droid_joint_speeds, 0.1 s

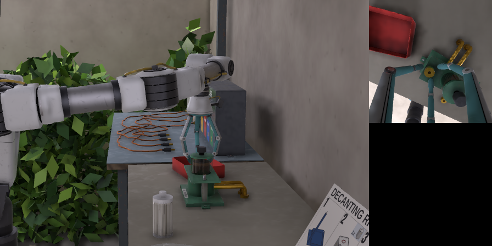R joints 102 4 -89 59 -85 94 -30, 608 116 948, 0 0 -100, -8 -100 0, 44, tips 0 -29 199, 25 15 200, -23 15 199. Torso joints 282. Camera 263 -1551 1377, 17 97 -18, 98 -18 0

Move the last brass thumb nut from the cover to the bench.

[0.00, 0.00, 0.00, 0.01, 0.00, 0.00, 0.01, 0.75, 0.000, 0.000, 0.000, 0.000, 0.000, 0.000, -0.011, -0.008, -0.006, 0.000]
